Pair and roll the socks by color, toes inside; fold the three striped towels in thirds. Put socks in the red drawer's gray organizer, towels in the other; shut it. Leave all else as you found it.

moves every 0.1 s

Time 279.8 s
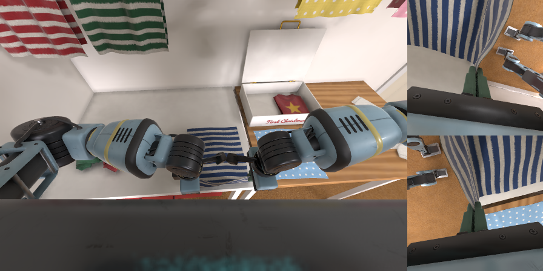C555 R538626294500599510494490599002e611545290 L489625291499599510506510401002e414573297 E500555

R500500500
hold
hold
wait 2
R499499507499500500500 L499499508499500500500
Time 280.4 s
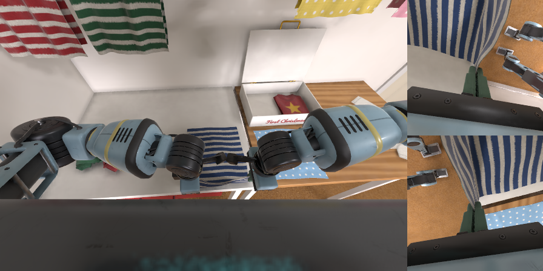C555 R538626294500599510494490599002e611545290 L489625291499600510506510401002e414573297 E500555

R499497515498500500500 L499497516498500500500
R499496518497500500500 L498496519497500500500e496490502
R498496518497500500500 L498497518497500500500
R498497518497500500500 L499497517497500499500
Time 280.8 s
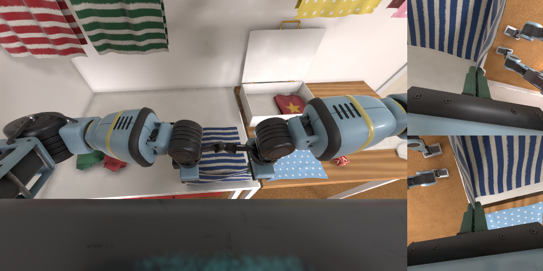C555 R538625302500600506495494600002e610543290 L489624299499600506506506400002e413570298 E500555

R499498517496500500500 L499498517497500499500
R499501517495500500500 L499501518496500500500
R499505517494500500500e491500506 L499505518493500500500
R499508517493500500500 L499508517492500499500
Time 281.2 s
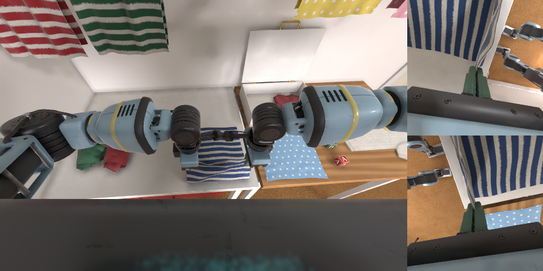C555 R537626309500600499495501600002e607543292 L488624306500600498506498400002e412569298 E500555

R498508518492500500500 L498508517493500499500
R498508518492500500500 L498508517493500499500
R499509516492500499500 L499509517492500499500
R500510515492500499500 L499511515492500500500
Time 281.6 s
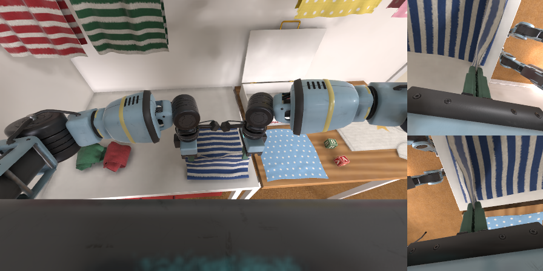C555 R537629316501599487495513599002e602546295 L488628314501599487506486401002e414570298 E500555

R499512513492500500500 L499512513492500500500
R499514511491500500500 L499513511491500499500
R499514511491500499500 L499514511491500499500
R499513512491500499500 L499514511491500499500
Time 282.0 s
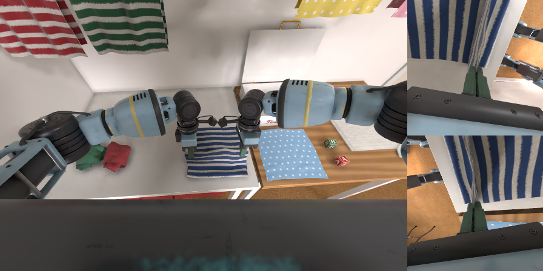C555 R537635322502596474495526596002e596551298 L488633319502596473506473404002e419572299 E500555

R499513511491500499500 L499514511491500500500
R500515509492500500500 L499515509492500500500
R500517506492500500500 L499516506493500500500
R500518505492500499500 L499517504493500499500
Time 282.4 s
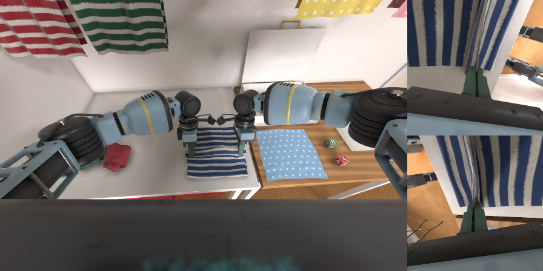C555 R536641325502592461495539592002e588558300 L487640323502592461506461408002e426575299 E500555

R499517505493500499500 L499518504492500499500
R499517505493500499500e475514502 L499518505492500500500
R500516505493500500500e474514501 L500516505493500500500
R500510503e484510501 L500510503
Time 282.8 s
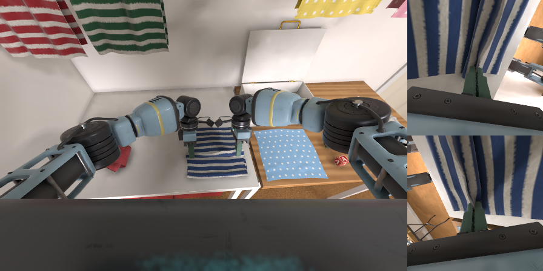C555 R536649328503587451496549587002e577565301 L487647325503587451505451413002e436578298 E500555

R500504501499500500500
hold
hold
hold
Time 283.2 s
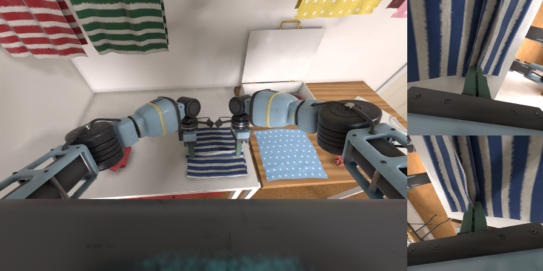C555 R536649328503587451495549587002e576566301 L487648325503587450505450413002e436578298 E500555

R500500500499500500500
R500499499 L500499499
R500494496502500500500 L501493496501500500500
R501486493505500500500 L501486493504500500500
